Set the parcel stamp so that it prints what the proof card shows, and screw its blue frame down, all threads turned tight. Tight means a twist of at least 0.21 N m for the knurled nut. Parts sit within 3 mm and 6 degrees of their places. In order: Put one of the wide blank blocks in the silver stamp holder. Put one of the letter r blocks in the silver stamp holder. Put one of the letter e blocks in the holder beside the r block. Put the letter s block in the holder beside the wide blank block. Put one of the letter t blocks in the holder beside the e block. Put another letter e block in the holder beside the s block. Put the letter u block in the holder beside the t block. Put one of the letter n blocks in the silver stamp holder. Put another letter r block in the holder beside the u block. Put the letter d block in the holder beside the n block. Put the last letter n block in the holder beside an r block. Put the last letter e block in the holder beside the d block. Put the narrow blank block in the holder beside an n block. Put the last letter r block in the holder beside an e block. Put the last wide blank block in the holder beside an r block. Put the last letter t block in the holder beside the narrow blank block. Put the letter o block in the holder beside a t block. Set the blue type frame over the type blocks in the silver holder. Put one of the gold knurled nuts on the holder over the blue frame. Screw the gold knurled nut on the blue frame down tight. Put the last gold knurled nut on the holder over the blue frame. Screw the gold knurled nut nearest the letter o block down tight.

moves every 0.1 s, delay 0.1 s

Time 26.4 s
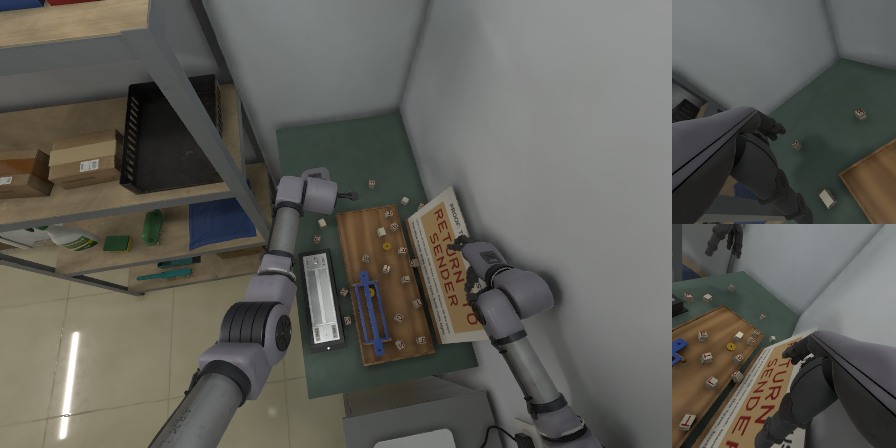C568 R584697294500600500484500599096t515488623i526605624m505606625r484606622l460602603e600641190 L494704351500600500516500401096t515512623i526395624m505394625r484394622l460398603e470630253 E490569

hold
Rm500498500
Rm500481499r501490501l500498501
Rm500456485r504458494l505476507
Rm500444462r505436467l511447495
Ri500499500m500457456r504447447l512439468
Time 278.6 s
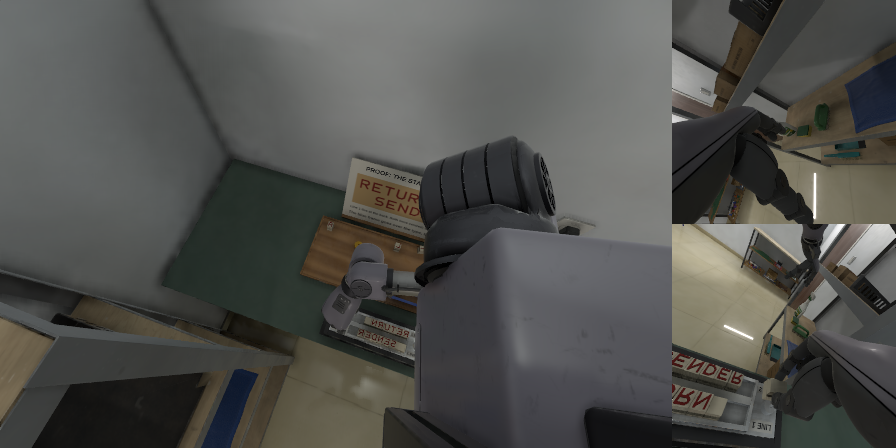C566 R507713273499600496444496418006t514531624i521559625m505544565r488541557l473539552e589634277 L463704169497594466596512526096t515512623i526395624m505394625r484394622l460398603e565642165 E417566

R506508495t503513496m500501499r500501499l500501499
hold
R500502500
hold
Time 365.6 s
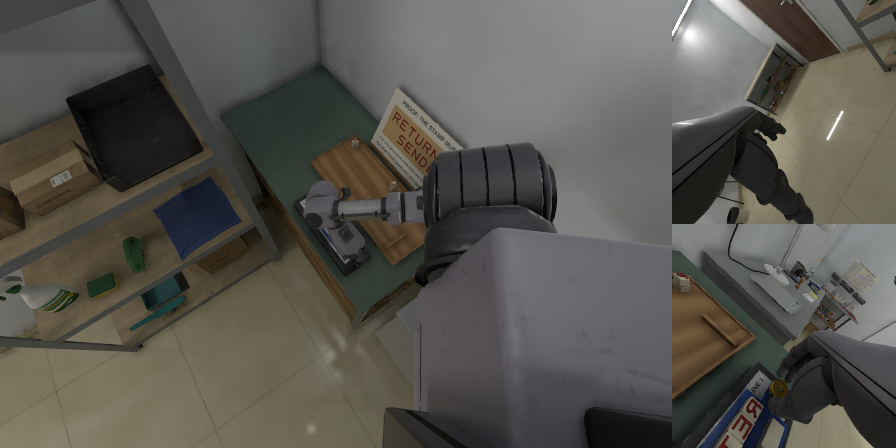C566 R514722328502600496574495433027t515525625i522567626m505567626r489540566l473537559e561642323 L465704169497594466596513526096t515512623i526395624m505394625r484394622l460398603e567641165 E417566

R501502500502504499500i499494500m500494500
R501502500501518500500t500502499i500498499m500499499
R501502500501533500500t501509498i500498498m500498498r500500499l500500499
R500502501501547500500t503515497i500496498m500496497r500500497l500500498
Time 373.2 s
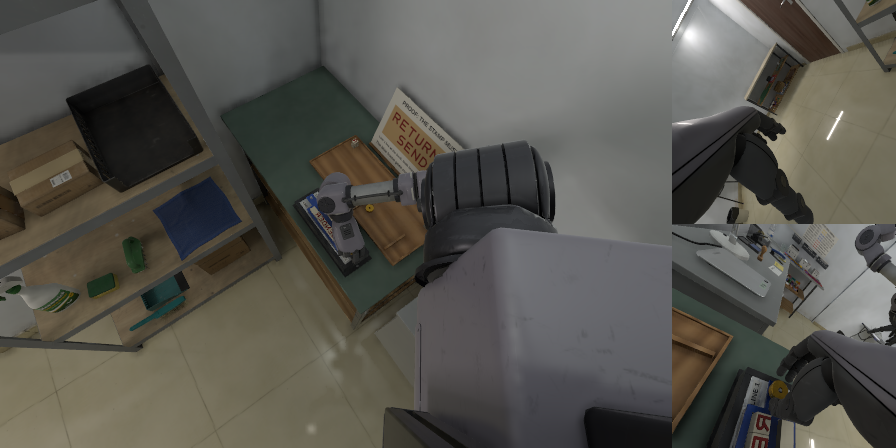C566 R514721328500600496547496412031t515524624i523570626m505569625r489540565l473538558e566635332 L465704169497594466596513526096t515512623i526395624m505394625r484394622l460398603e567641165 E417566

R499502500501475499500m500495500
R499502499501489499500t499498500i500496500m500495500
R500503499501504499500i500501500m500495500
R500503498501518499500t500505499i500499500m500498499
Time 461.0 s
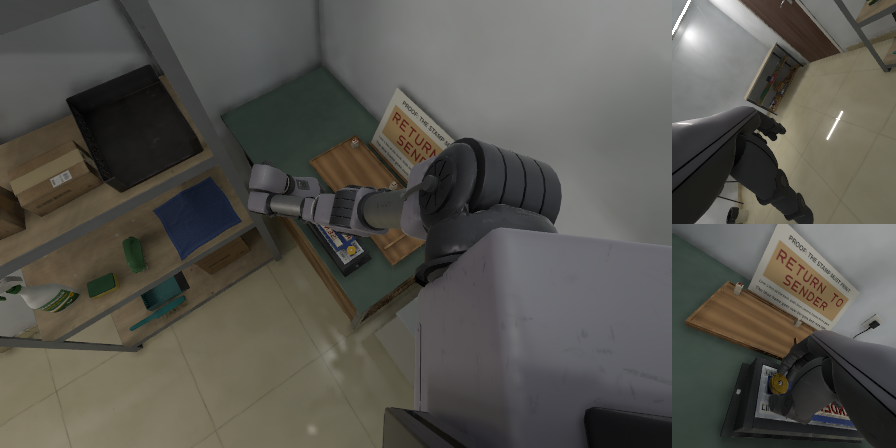C566 R479723373504600501596496529031t516526624i523572625m505571625r488542557l472540552e511641320 L465704169497594466596512526096t515512623i526395624m505394625r484394622l460398603e567641165 E417566

R501500500501498500500r500499506l500499505
R500499501501489500500t499499500i500499500r500500504l500499504
R500498502500478500500m500499500r500500503l500499504
R500499502500465500500
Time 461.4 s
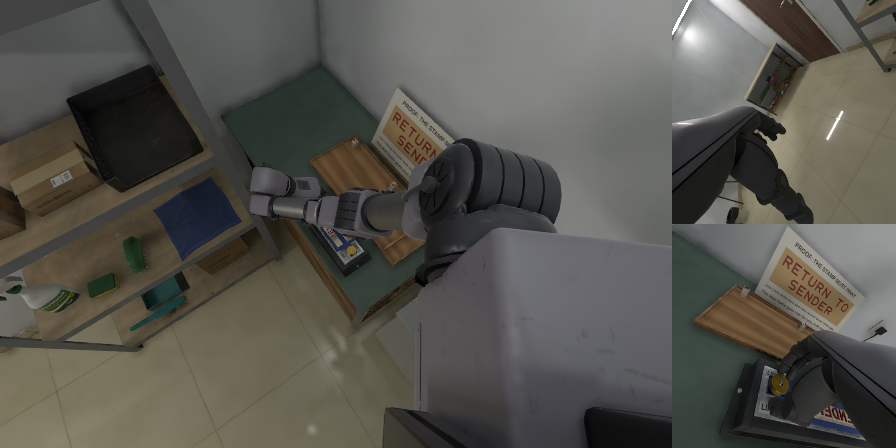C566 R479722374504600502592495539034t516523624i523572625m505572626r489540564l473538557e513642319 L465704169497594466596512526096t515512623i526395624m505394625r484394622l460398603e567641165 E417566

R501500501500457500500
R502501499501460500500
R501501500501470500500m500498500
R499501500500483501500t500503501i500496501m500495500
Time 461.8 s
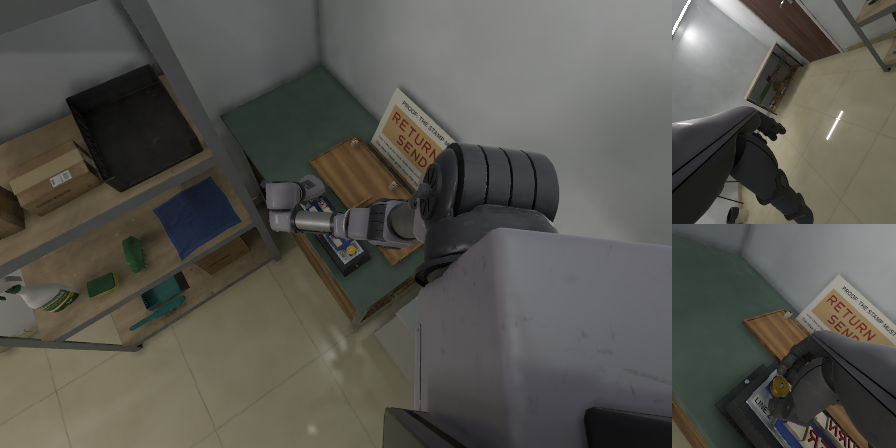C566 R479722374503600505553495585033t515523624i523571625m505571625r489540566l473538559e533648315 L466704169497594466596512526096t515512623i526395624m505394625r484394622l460398603e567641165 E417566

R499500500500495501500m500495500
Rt500504500i500496500m500495500
Rt500505500i499494500m500500499
Rt500505499i499493499
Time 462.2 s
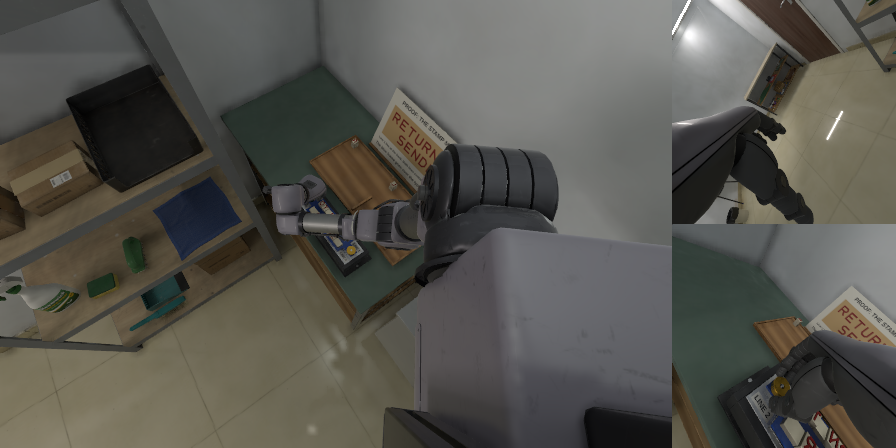C566 R479722374502600505549495587027t515526625i522568626m505567626r489540566l473538559e535648315 L465704169497594466596512526096t515512623i526395624m505394625r484394622l460398603e567641165 E417566

Rt500504500i500499500m500501499
R499501500500501500500t500499500i500497499
R500501500500505500500t501509498i499492498m500495499r500500499
R500500500500509500500t502519494i499486496m500490497r500500497l500500498
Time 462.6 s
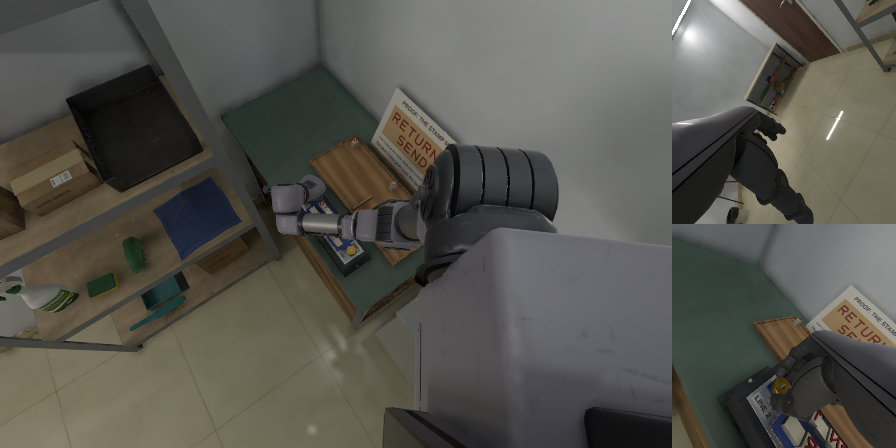C566 R479723374502600505551495586023t515529624i522566626m505568625r489540566l473538559e534648315 L465704169497594466596512526096t515512623i526395624m505394625r484394622l460398603e567641165 E417566

R500500499500510500500t503527490i499484495m500487495
R500500498500509500500r500500497l500500498
Ri499484495r500500497l500500498
Rm500487496l500500498
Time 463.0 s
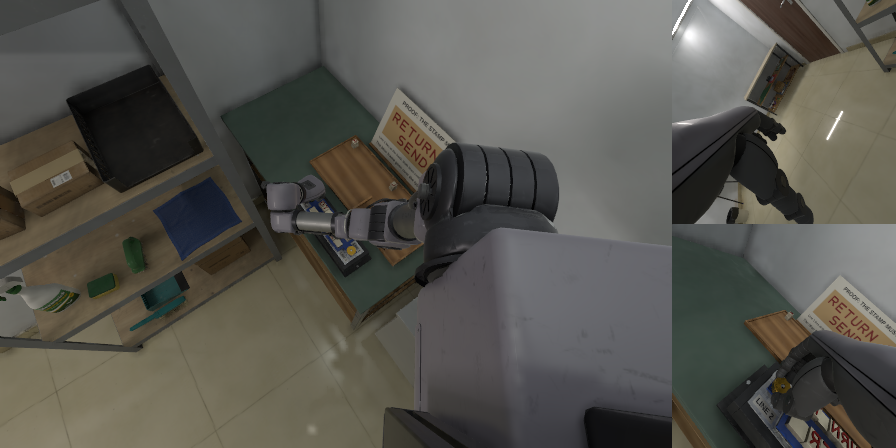C566 R479723374502600505561495579020t515531624i522565626m505567625r489540562l473538557e531648315 L465704169497594466596512526096t515512623i526395624m505394625r484394622l460398603e567641165 E417566

Rr500500497l500500498
Rm500487495r500501497l500500498
hold
Rr500501498l500501498
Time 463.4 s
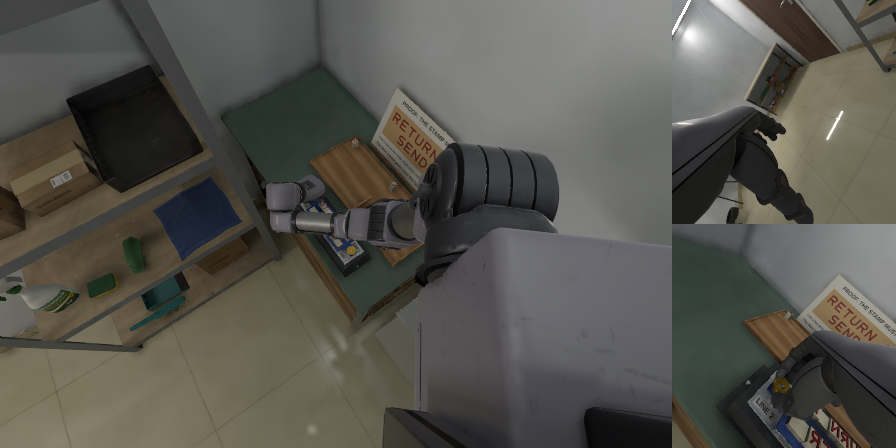C566 R479723374502600505561495579020t515531624i522565626m505567625r489540559l473538555e530647315 L465704169497594466596512526096t515512623i526395624m505394625r484394622l460398603e567641165 E417566

R501500499499502500500
R501500498499508500500r500501498l500501498
R501501498500514500500
R501501497500516500500
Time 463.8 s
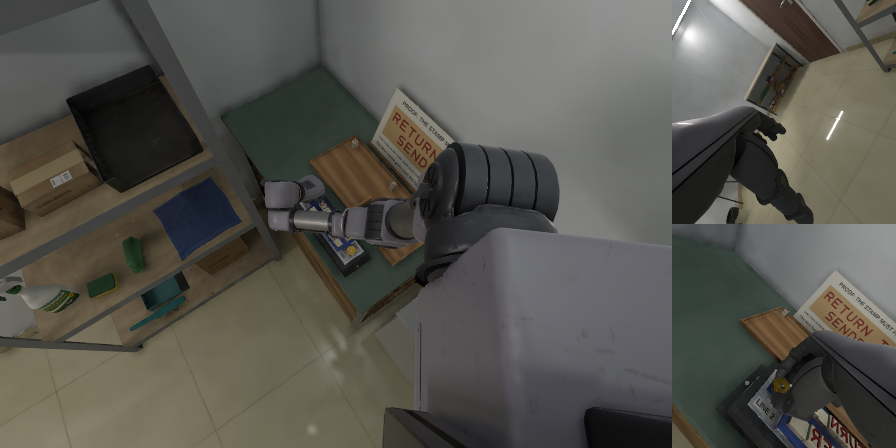C566 R479723374502600504567495574020t515531624i522565626m505566625r488542557l472539552e529647316 L465704169497594466596512526096t515512623i526395624m505394625r484394622l460398603e567641165 E417566

R501501496499516500500r500501499l500501499
R501501497499516499500
R501501497499515499500
R501501496499515500500
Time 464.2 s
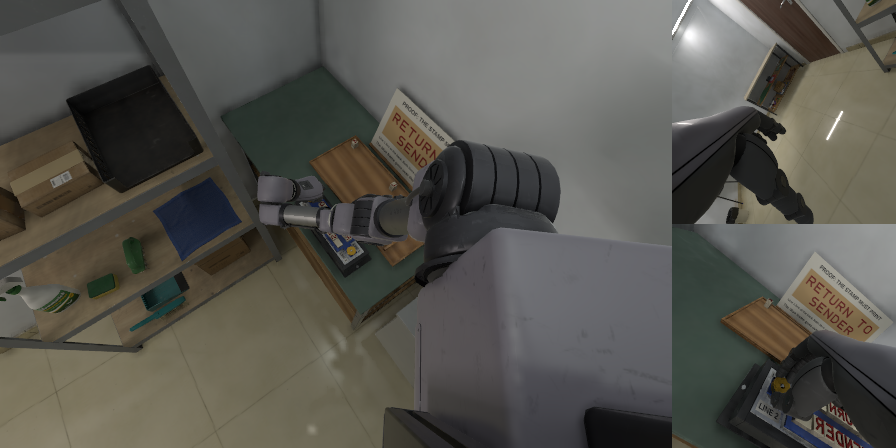C566 R479723374504600503584495554020t515531624i522565626m505566625r488543555l472540551e520645317 L465704169497594466596513526096t515512623i526395624m505394625r484394622l460398603e567641165 E417566

R501501496499514500500
R500501496499513500500
R500501496499512500500
R500501496499511500500
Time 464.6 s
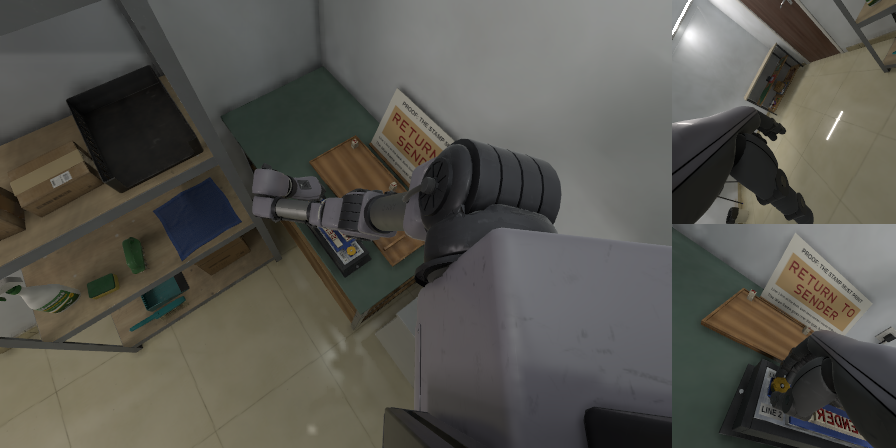C566 R479723374504600503592496539020t516531624i522565626m505566625r488543555l472540551e515643319 L465704169497594466596512526096t515512623i526395624m505394625r484394622l460398603e567641165 E417566

R500501495499510500500
hold
hold
hold
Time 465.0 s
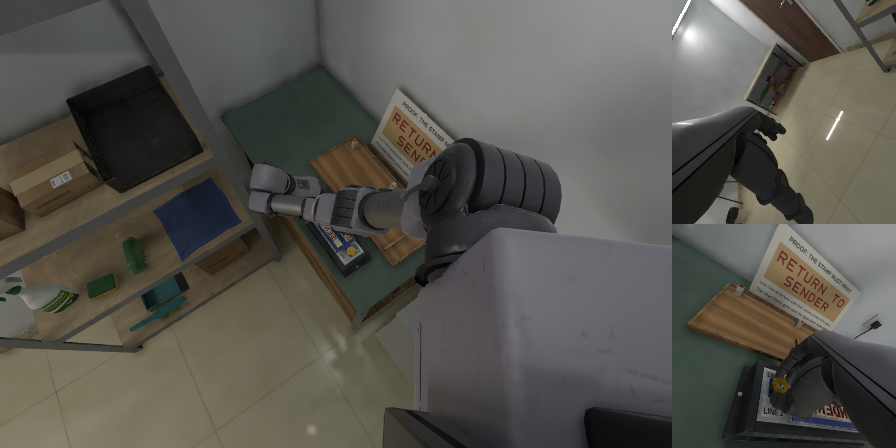C566 R479723374504600502596496529020t516531624i522565626m505566625r488543555l472540551e512641320 L465704169497594466596512526096t515512623i526395624m505394625r484394622l460398603e567641165 E417566

Rt500513496i499491498m500494498
Rt499500500i500499500m500500501
Rt500499500i500501500m500501500
hold
Rt500499500i500500499m500501499
Rt500499500
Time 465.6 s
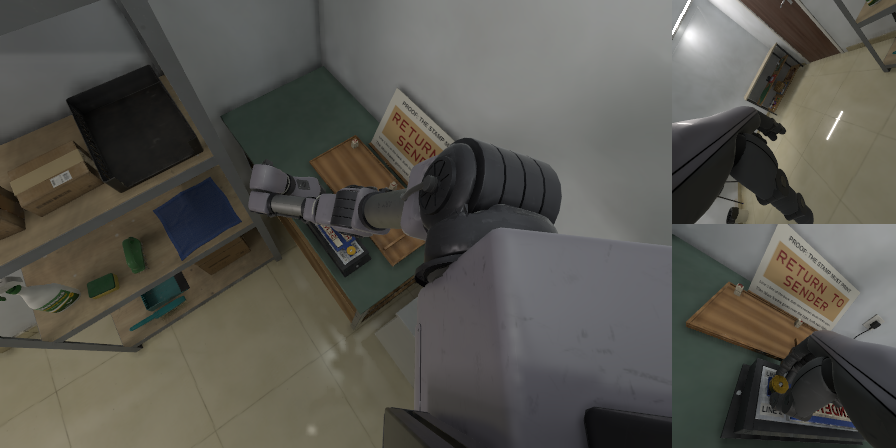C566 R479723374504600502596496529024t516530624i522569627m505567625r488543555l472540551e512642320 L465704169497594466596512526096t515512623i526395624m505394625r484394622l460398603e567641165 E417566

Rt500495500i500503499m500505500r500500501
Rt499494500r500498505l500499504
Ri500502499r500497506
Rm500503500r500498508l500499504
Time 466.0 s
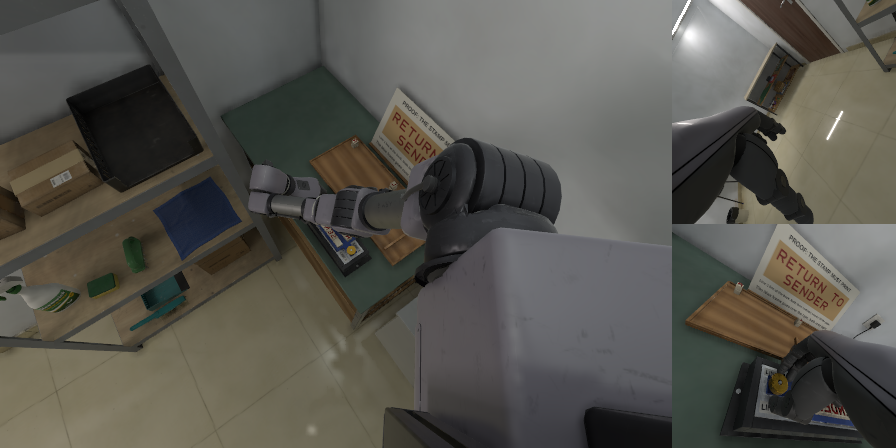C566 R479723373504600501596496529032t516525624i523572626m505571625r488541558l472539553e512642320 L465704169497594466596512526096t515512623i526395624m505394625r484394622l460398603e567641165 E417566

R500499501500495499500i500499500m500502501l500499504
R500498502500484500500m500502501r500500504l500499504
R500498502501471500500m500499500r500500502l500499503
R501500501501459500500i500499500m500498500l500499502
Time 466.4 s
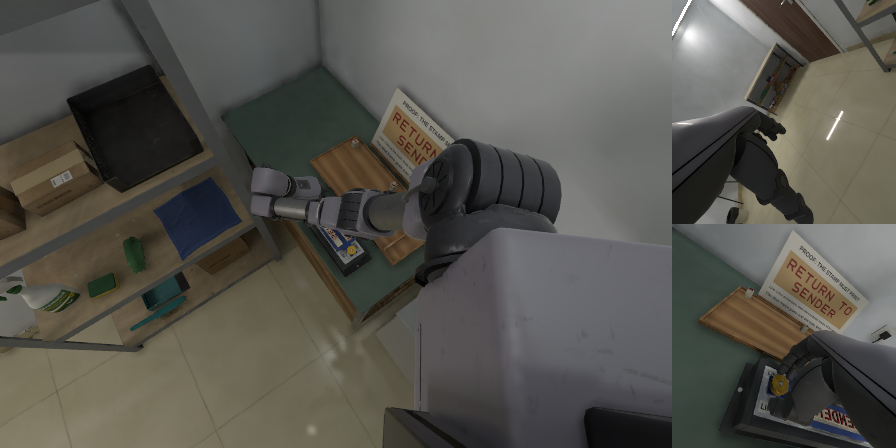C566 R479722374504600502590496544035t515523624i523572625m505574626r489540565l473538558e515643319 L465704169497594466596512526096t515512623i526395624m505394625r484394622l460398603e567641165 E417566

R501501500500458500500m500497500r500500501
R501501500501465500500
R499500501501477501500t500503500i500497500m500497500
R499501500t500504500i500495500m500494500
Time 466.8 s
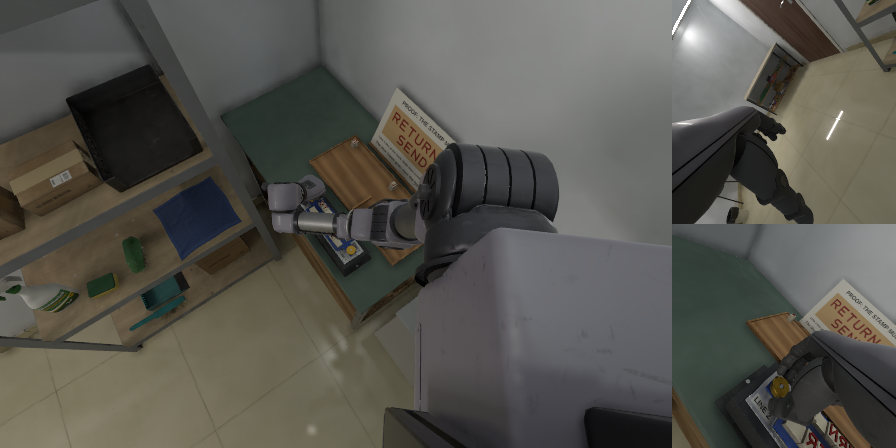C566 R479722374503600505553495585033t515523624i523571625m505571626r489540566l473537559e532648315 L465704169497594466596512526096t515512623i526395624m505394625r484394622l460398603e567641165 E417566

R500501500500498500500
Rt500504500i500495500m500494500
Rt500503500i499495500m500500499
Rt500503500i500499500
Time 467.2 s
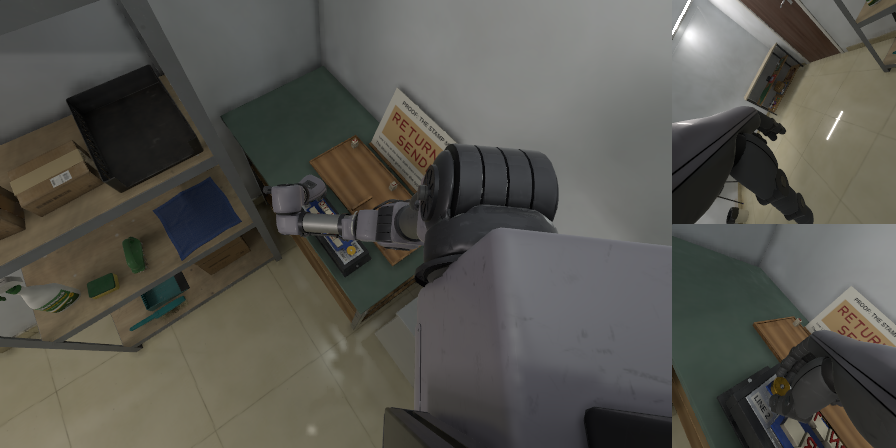C566 R479723374502600505549495587024t515528624i522566626m505567626r489540566l473537560e535648315 L465704169497594466596512526096t515512623i526395624m505394625r484394622l460398603e567641165 E417566

Rt500503499i500497499m500496498
R499500500500503501500t501513496i499492497m500490497r500500498l500500498
R500500500500507500500t501517494i499488496m500487496r500500497
R499500499500510500500t502519494i499488497m500487496l500500497
R499500499500510500500t503522492i499488496m500487495r500500497
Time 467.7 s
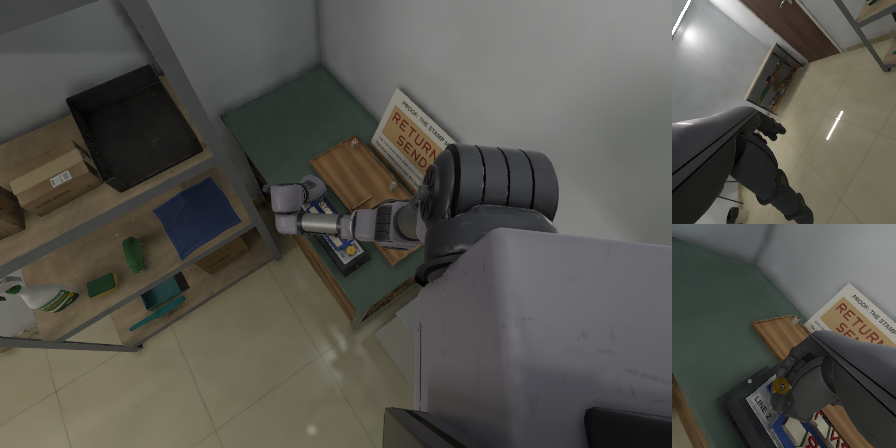C566 R479723374502600505555495584021t515530624i522565625m505566625r489540564l473537558e532648315 L466704169497594466596512526096t515512623i526395624m505394625r484394622l460398603e567641165 E417566

R500499499500507500500t503524492i499486496m500486495r500500497l500500498
Rl500500498
Rm500486494r500500497l500500498
Rl500500498
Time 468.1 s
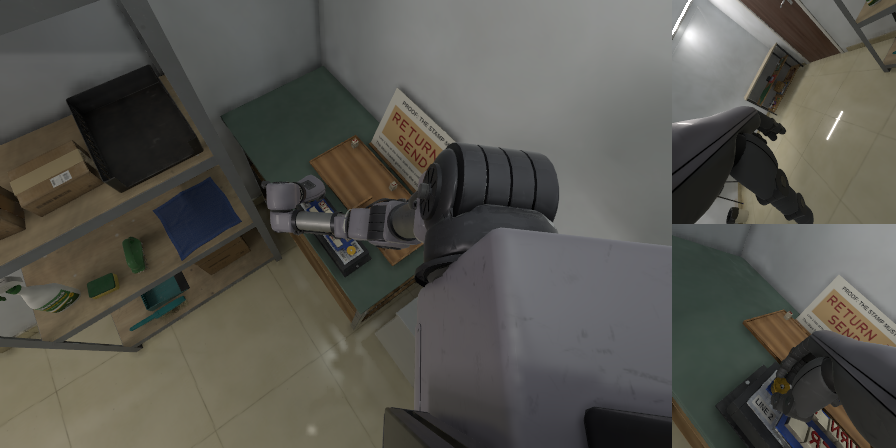C566 R479723374502600505561495579020t515531624i522565625m505566626r489540561l473537555e530647315 L465704169497594466596512526096t515512623i526395624m505394625r484394622l460398603e567641165 E417566

R500500499r500501497l500501498
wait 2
R500500498499507500500t504523491r500501498l500501498
R501500498499515500500
R500500498500518500500
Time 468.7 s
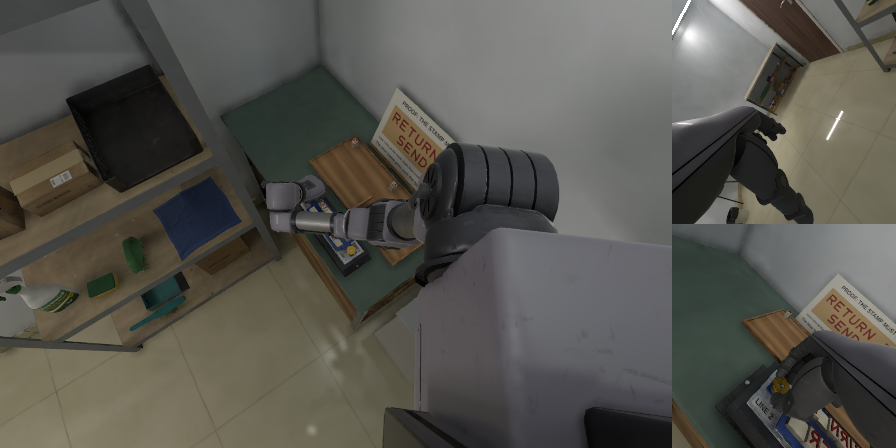C566 R479723374502600504564495577020t515531624i522565625m505565625r488541557l473538553e529647316 L466704169497594466596512526096t515512623i526395624m505394625r484394622l460398603e567641165 E417566

R500500497500517500500
R500500497499515500500t502523491r500501500l500501499
R500500497499515500500
R500500497499515500500
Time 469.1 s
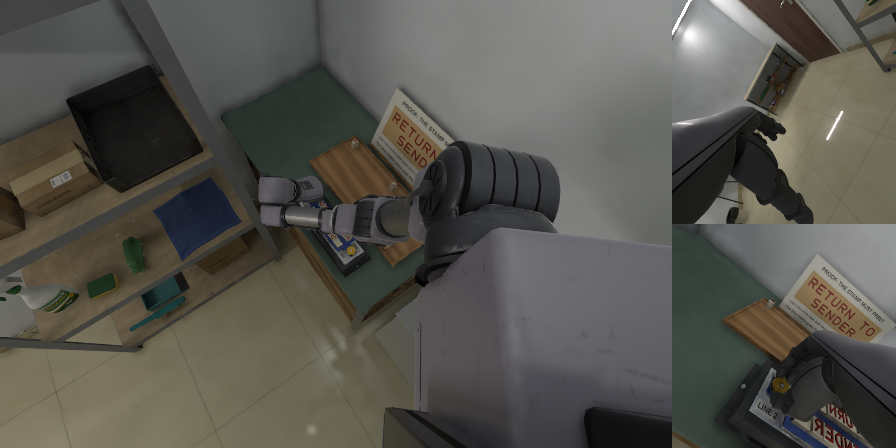C566 R479723374503600504581495559020t516531624i522566626m505565625r488542556l472539551e522646317 L465704169497594466596512526096t515512623i526395624m505394625r484394622l460398603e567641165 E417566

R500500497499514500500
R500501497499513500500
R500501496500513500500
R500500496500512499500
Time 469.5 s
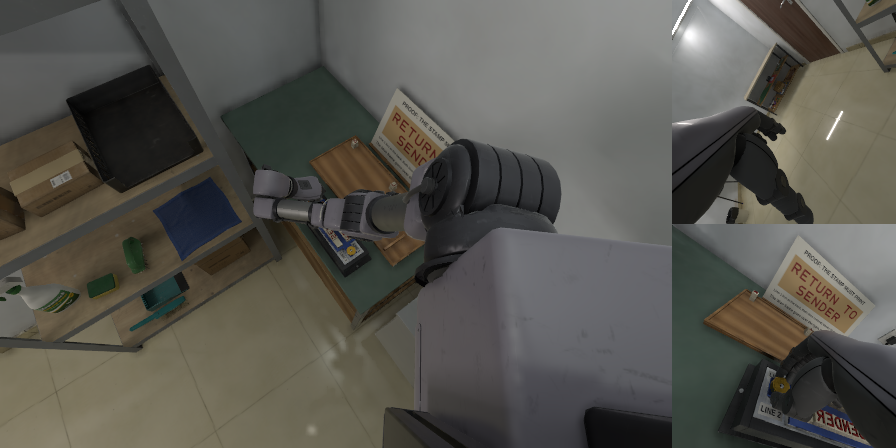C566 R479723374503600503591496542020t515531624i522565626m505566625r488543556l472540550e516643319 L465704169497594466596512526096t515512623i526395624m505394625r484394622l460398603e567641165 E417566

R500500496499510500500
R500500496499506500500
hold
hold
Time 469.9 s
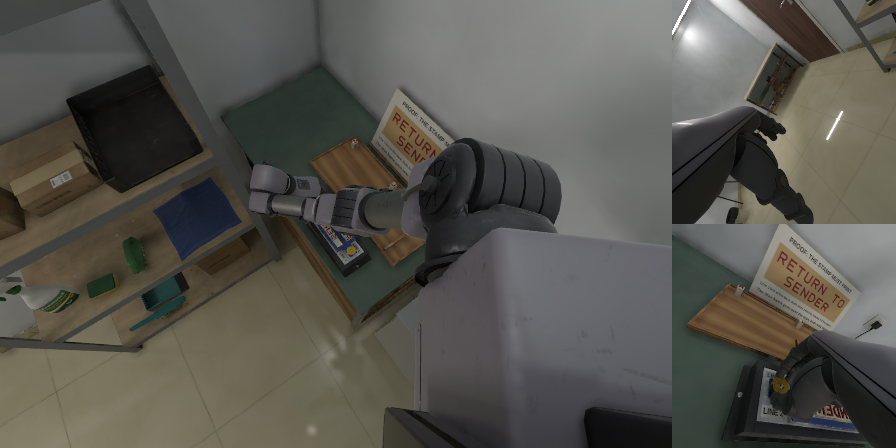C566 R479723374504600503596496529020t515531624i522565626m505565625r488543556l472540550e512642320 L466704169497594466596512526096t515512623i526395624m505394625r484394622l460398603e567641165 E417566

Rt501518494i499489496m500490496
Rt500506498i500496499m500496499
Rt500499500i500501500m500501500
hold
Rt500499500m500501500
Rt500499500i500500499
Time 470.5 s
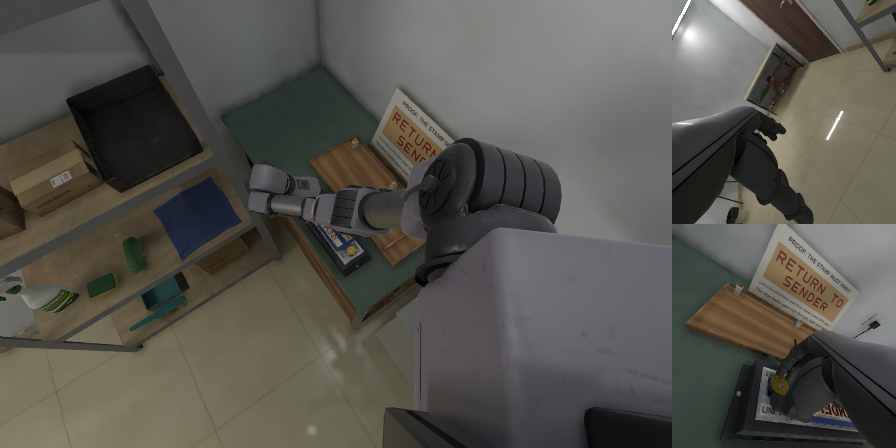C566 R479722374504600502596495529024t516529624i522568626m505567626r488543556l472540550e511641320 L465704169497594466596512526096t515512623i526395624m505394625r484394622l460398603e567641165 E417566

R500501498t500497500i500501500m500503500
Rt500495500i500503499m500504499r500499503l500499503
Rr500498506l500499504
Rt500496501m500503500r500497507l500499505
R500500501500498500500m500501500r500499506l500499505
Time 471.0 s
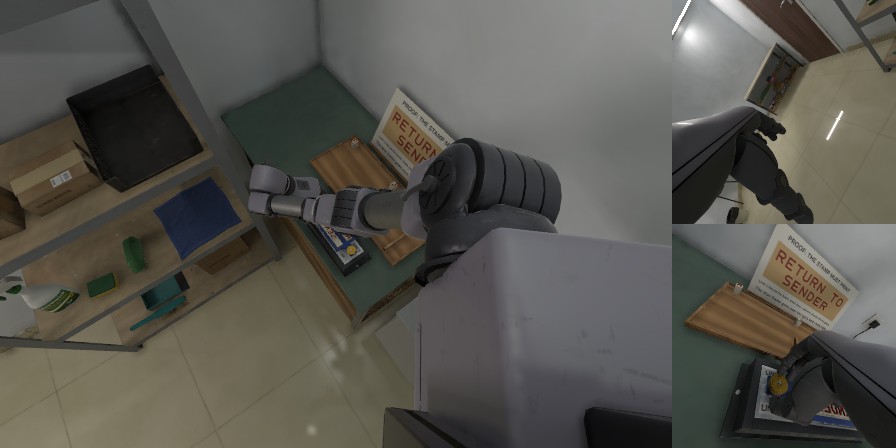C566 R479723373504600502596495529031t516525624i523571625m505571625r488542559l473539553e512642320 L465704169497594466596512526096t515512623i526395624m505394625r484394622l460398603e567641165 E417566

R499499502500489500500r500500504l500499504
R500498502500478500500i500499500m500499500r500500503l500499504
R501499501500465500500
R501500500501457500500
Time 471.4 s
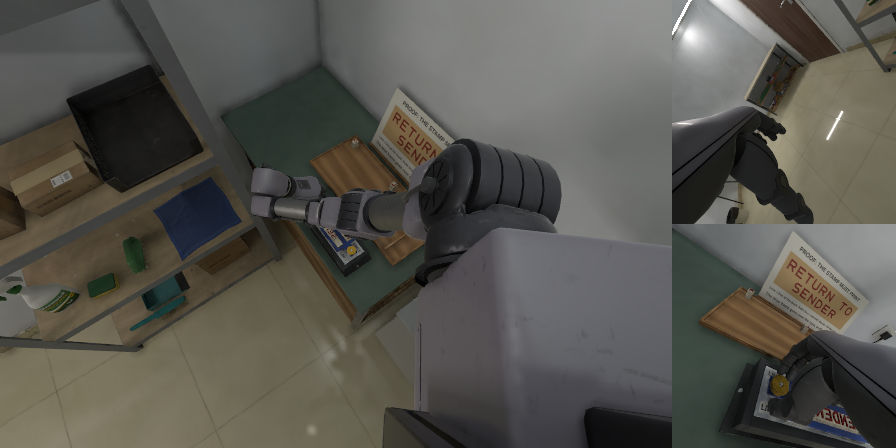C566 R479722374504600502590495544034t515523625i523572625m505571625r489540565l473538558e516644318 L465704169497594466596512526096t515512623i526395624m505394625r484394622l460398603e567641165 E417566

R501501499501460500500
R500501500500470500500t500503499m500499500
R499501501500484501500t500506499i500497500m500495500
Rt500506500
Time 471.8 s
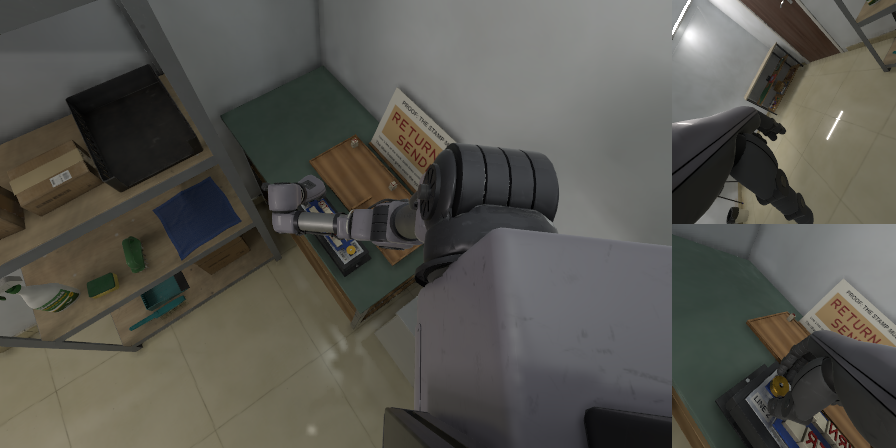C566 R479723374503600504553495585033t515523625i523571625m505571625r489540566l473538560e533648315 L466704169497594466596512526096t515512623i526395624m505394625r484394622l460398603e567641165 E417566

Ri500497500m500495500
R499500500500500500500t500503500i500497500m500501500
Rt500504500i500497501m500501500
Rt500499500i500496501
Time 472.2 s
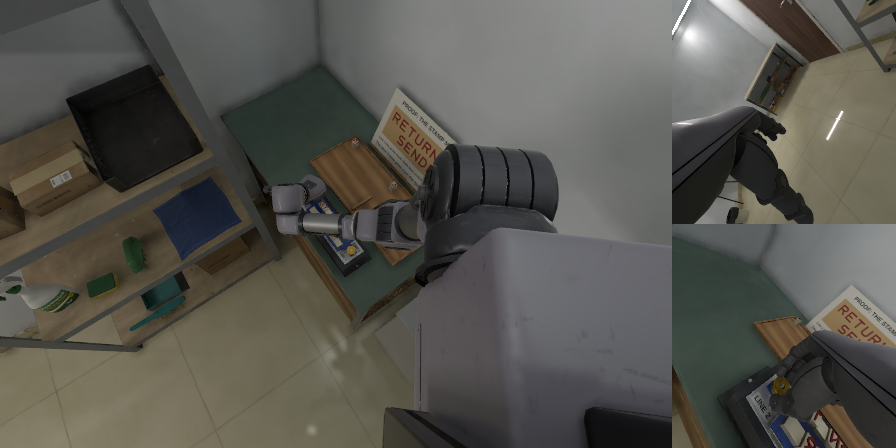C566 R479723374502600505549495587024t515528625i522567625m505567626r489540566l473538560e535648315 L465704169497594466596512526096t515512623i526395624m505394625r484394622l460398603e567641165 E417566

R500500500t500504499i500499500m500496499
R500500500500505500500t501514496i500494498m500491497r500500498l500500498
R500500500500509500500t502525491i499489496m500487495r500500497
R500500499500510500500t503526490i499488496m500487495l500500497
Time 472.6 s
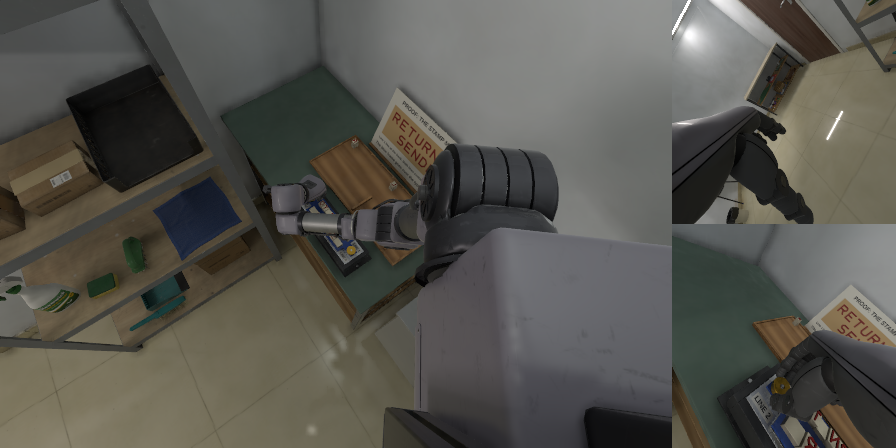C566 R479723374502600505551495586022t515530624i522566626m505567625r489540566l473538559e534648315 L466704169497594466596512526096t515512623i526395624m505394625r484394622l460398603e567641165 E417566

R501500499500508500500i499487496m500486495r500500497
R501500499500505500500m500485495r500500497l500500498
Rm500485494l500500498
Rr500500497l500500498
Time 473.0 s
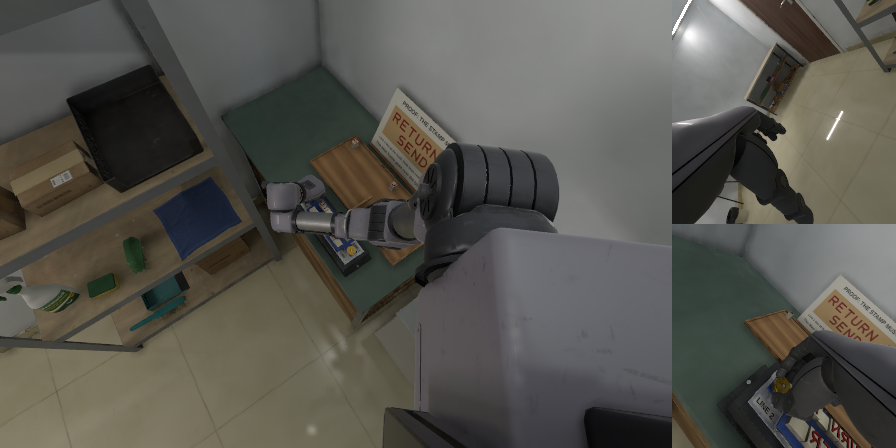C566 R479723374502600505561495579020t514532624i522565625m505567625r489540562l473538556e531647315 L465704169497594466596512526096t515512623i526395624m505394625r484394622l460398603e567641165 E417566

hold
Rr500501497l500501498
hold
R501500499500501500500
R502500499500508500500r500501499l500501498
R502500498499514500500
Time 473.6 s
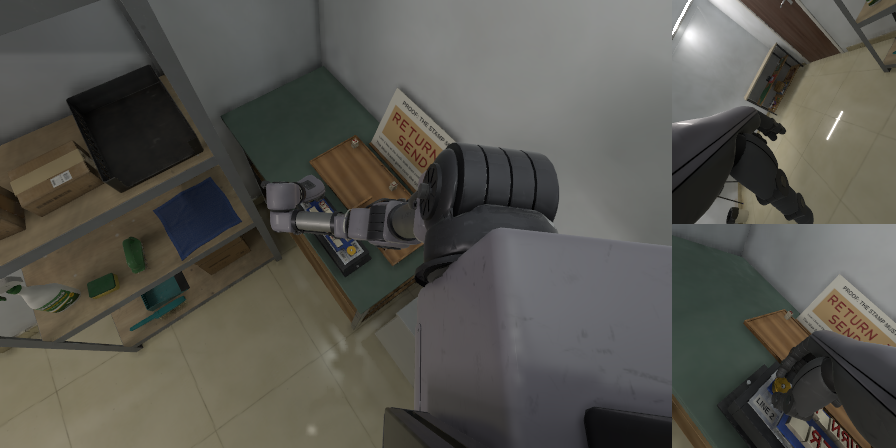C566 R479723374502600505561495579020t514532624i522565625m505567625r488541557l473539553e530647315 L465704169497594466596512526096t515512623i526395624m505394625r484394622l460398603e567641165 E417566

R502500498499517499500
R502500497500517499500t505524491i499488496r500501499l500501499
R502500497500516500500
R502500497499516500500
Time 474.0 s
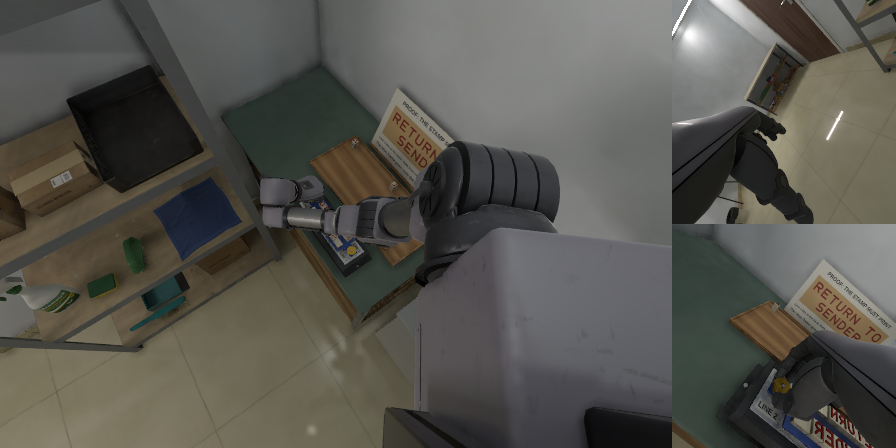C566 R479723374503600504577495564020t514532624i522565625m505567625r488542557l472540551e524646316 L465704169497594466596513526096t515512623i526395624m505394625r484394622l460398603e567641165 E417566

R501500497499515499500
R501500497499515499500
R501500496499514500500
R501500496499513500500
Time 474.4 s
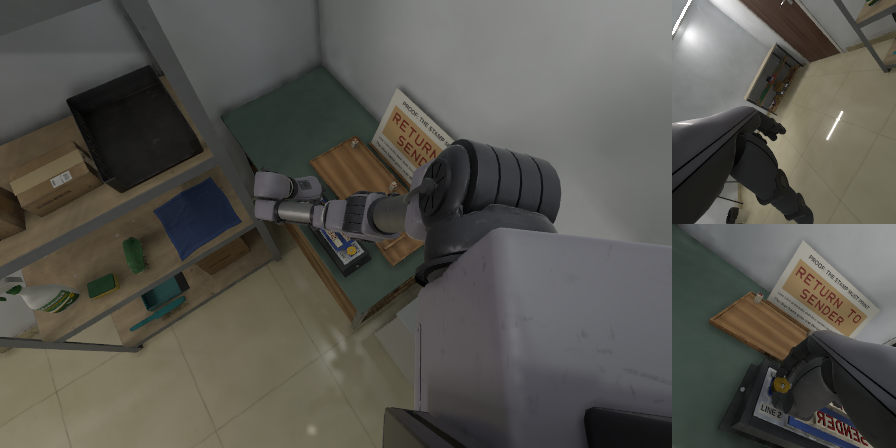C566 R479723374504600503589495546020t514532624i522565625m505567625r488543556l472540551e517644318 L465704169497594466596513526096t515512623i526395624m505394625r484394622l460398603e567641165 E417566

R501501496499511499500
R501500495499510499500
R501500495500507500500
hold
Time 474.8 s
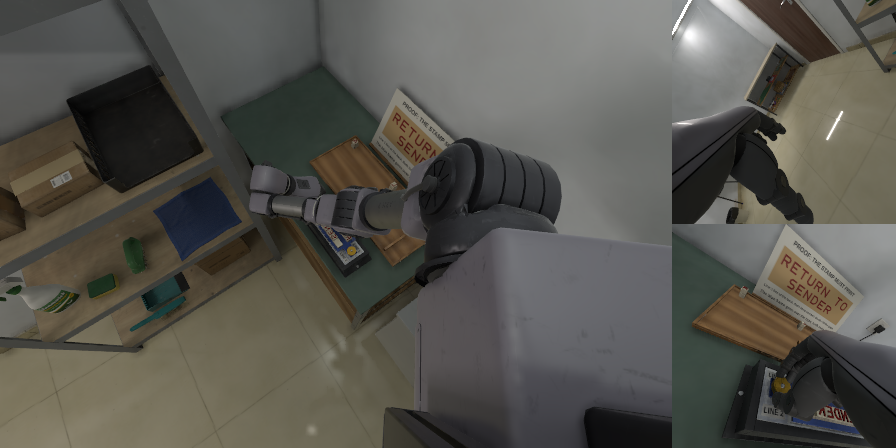C566 R479722375504600502595495531020t513532624i522565625m505567625r488543556l472540551e512642320 L465704169497594466596512526096t515512623i526395624m505394625r484394622l460398603e567641165 E417566

Rt507524491m500485494
hold
Rt506519494i499491498m500488496
Rt502506498i500497499m500496498
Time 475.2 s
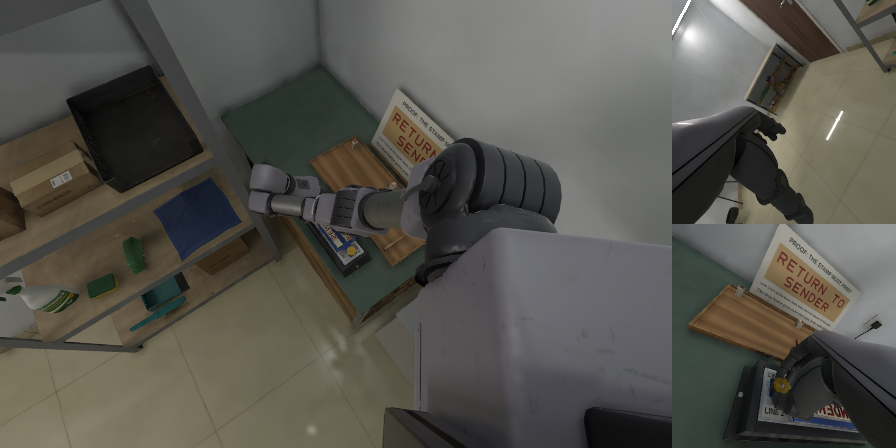C566 R479722375504600503595496529020t514532624i522565625m505567625r488543556l472540551e511641320 L465704169497594466596512526096t515512623i526395624m505394625r484394622l460398603e567641165 E417566

Rt499500500i500501500m500501500
Rt499500500
Rt498499500i500499500
Ri500499500m500501500
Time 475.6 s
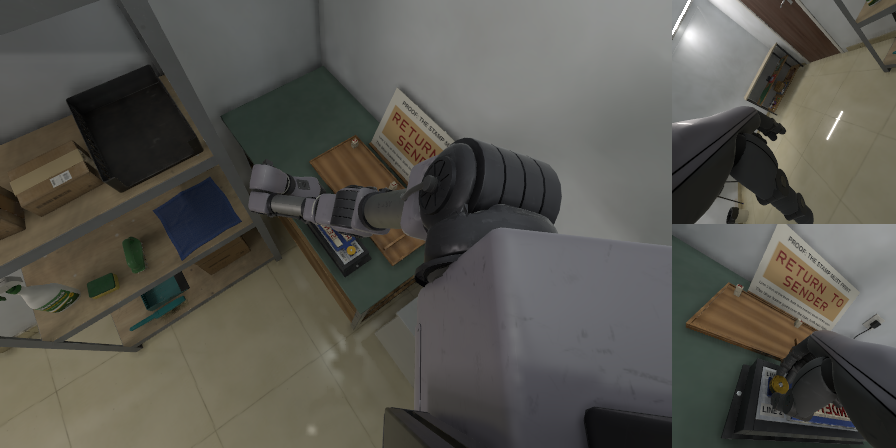C566 R479722374504600502596496529024t514530624i522569626m505568625r488543556l472540551e512642320 L465704169497594466596512526096t515512623i526395624m505394625r484394622l460398603e567641165 E417566

Rt499497499i500501499m500503500
Rt500493500i500503499m500504500r500499503l500499502
Rt501494500i500503499m500503500r500498506l500499504
Rt502496501i500503500m500501500r500497507l500499504
R500500500500498500500i500501500m500499500r500499506l500499505
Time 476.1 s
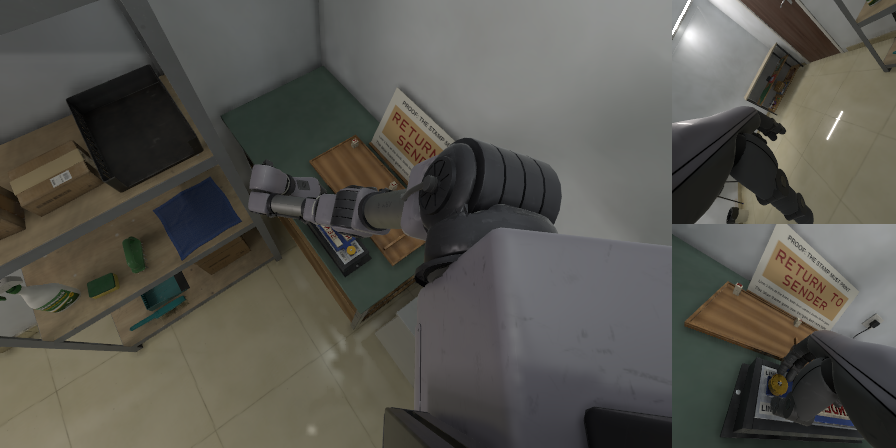C566 R479723373504600502596496529032t513525624i523572625m505572625r488541559l472539553e512642320 L465704169497594466596512526096t515512623i526395624m505394625r484394622l460398603e567641165 E417566

R500499501500490500500i500499500m500499500r500500504l500499504
R500498502500481500500r500500503l500499504
R500499502500471500500
R500500501500463500500
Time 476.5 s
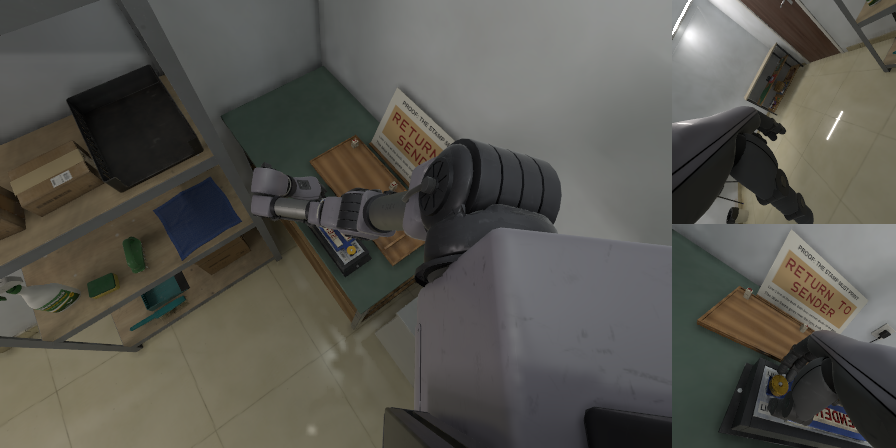C566 R479722374504600503588496547033t515523625i523572625m505571625r489540565l473538559e520645318 L465704169497594466596512526096t515512623i526395624m505394625r484394622l460398603e567641165 E417566

R501501499501466500500
R501501499501475500500t500502500m500498500
R499501500500486500500t500506500i500497501m500495500
R499501501m500495500
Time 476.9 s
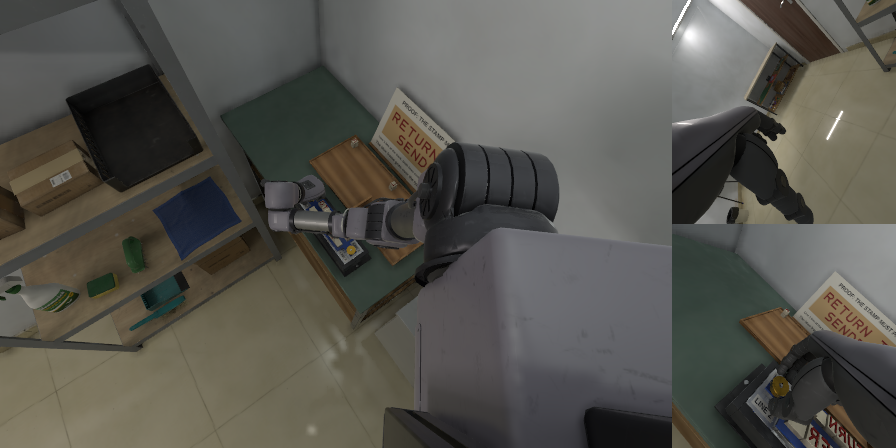C566 R479722374503600504561495579033t515523625i523572625m505571625r489540566l473538559e530647315 L466704169497594466596512526096t515512623i526395624m505394625r484394622l460398603e567641165 E417566

Rt500505500i500496500m500495500
Rt500505500i499494500m500501500
Rt500500499i499494500
Rt500499500i500497500
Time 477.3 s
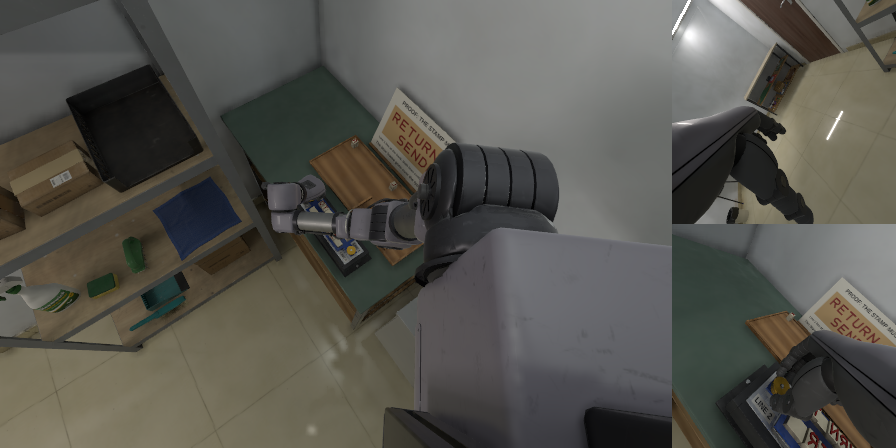C566 R479723374503600504558495581024t515529625i522567625m505567626r489540566l473538559e531648315 L465704169497594466596512526096t515512623i526395624m505394625r484394622l460398603e567641165 E417566

R500500500500501501500t501510497i500495498m500493498r500500499l500500499
R500500499500505501500t502517495i499493497m500489497r500500497l500500497
R499500499500509500500t501513497i500494498m500492498
R499500499500510499500t501515496i499492498m500492497r500500497
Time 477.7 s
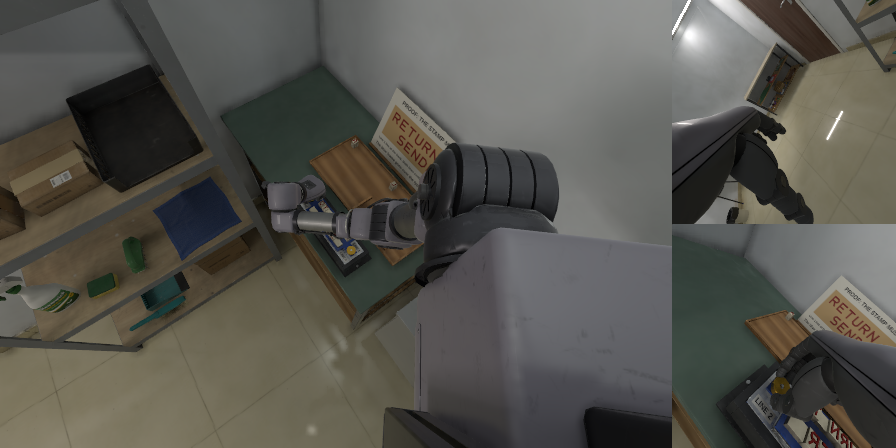C566 R479723374502600504562495578021t515530624i522566625m505567625r489540564l473538557e530647316 L466704169497594466596512526096t515512623i526395624m505394625r484394622l460398603e567641165 E417566

R500500499500509500500t502517495i499491497m500490496r500500497l500500498
R500500499500505500500t503519494i499490497m500488496l500500498
Rt504522492i499488496m500487495r500500497l500500498
Rt505524491i499488496m500486494r500501497l500501498
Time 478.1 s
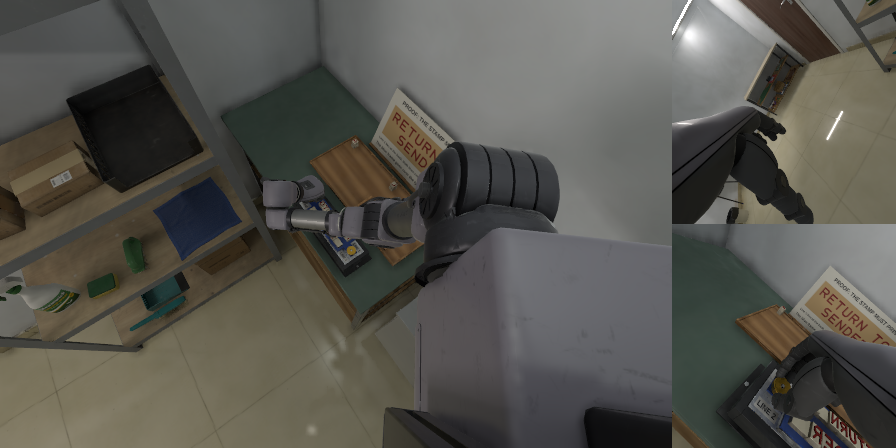C566 R479723374503600504569495572021t513531624i522565625m505567625r489540561l473538555e527647316 L465704169497594466596512526096t515512623i526395624m505394625r484394622l460398603e567641165 E417566

Rt505525490i499487496m500485494l500501498
Rr500501498l500501498
Rr500501498l500501498
R501500499500502500500
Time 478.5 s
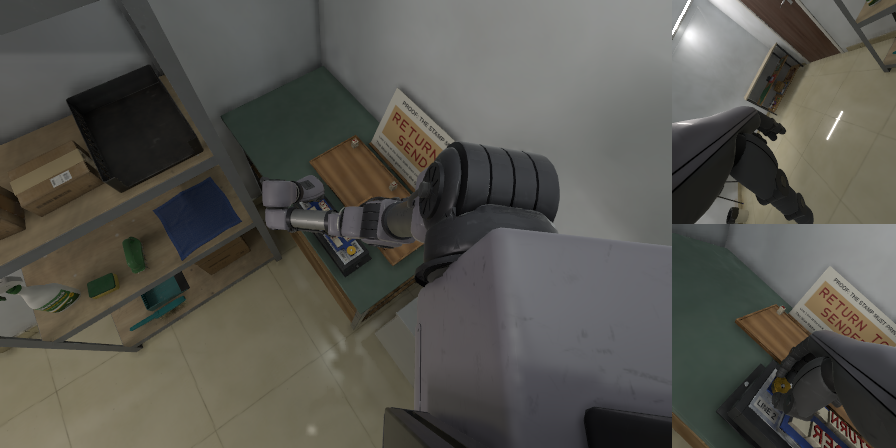C566 R479723374503600504570495572020t514532624i522565625m505567625r488541558l473539553e527647316 L465704169497594466596512526096t515512623i526395624m505394625r484394622l460398603e567641165 E417566

R501500498500508500500
R501500498499514500500r500501499l500501499
R501500497499517500500
R502500497499517500500
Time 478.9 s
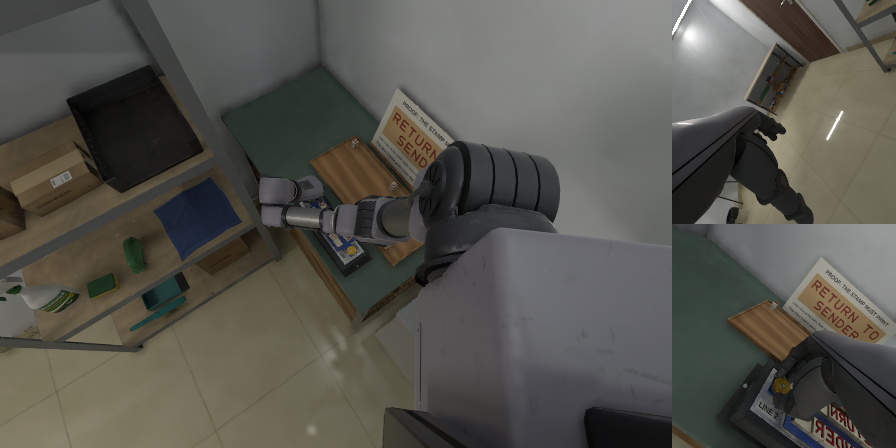C566 R479723374503600504579496562020t512532624i522565625m505567626r488542556l472540551e524646316 L465704169497594466596512526096t515512623i526395624m505394625r484394622l460398603e567641165 E417566

R502500496499515499500t508524491r500501500
R501500497500513499500
R501501497500511500500
R500500497499509500500
